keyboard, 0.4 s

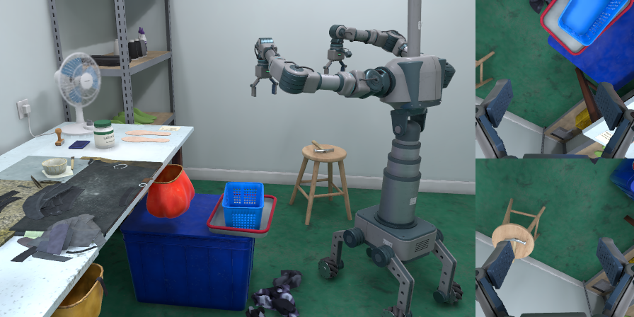R 493 355 2166, 0 100 0, -87 0 -49, 96. L 121 398 1899, 0 100 0, -87 0 -49, 96. Base. Camera 1374, 0 35 94, 100 0 0

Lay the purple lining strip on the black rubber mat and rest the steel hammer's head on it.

B 104 -61 8.3
